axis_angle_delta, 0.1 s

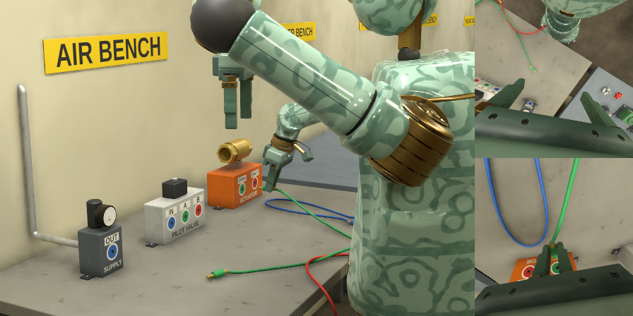R 419 -638 930, 30 -8 -95, 20 98 -2, 14. L 360 -5 1230, 0 0 -100, 0 100 0, 110. Base. Camera 70 1239 1434, 22 -95 -22, -97 -23 -1

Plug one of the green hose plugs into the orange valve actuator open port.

right position: 1.6 -1.0 -1.0; rotation: -0.19 0.13 -0.97 3.1; gripper: 0.0
left position: 0.0 0.1 0.0
base: 0.0 0.0 0.0
